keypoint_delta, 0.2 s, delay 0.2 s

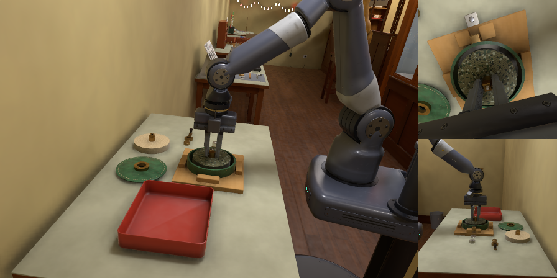R 39 379 749, 0 100 0, 100 0 -9, 20. Base. Camera 440, 3 41 91, 100 -8 0

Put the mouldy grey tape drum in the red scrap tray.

R500484500505500499496500499
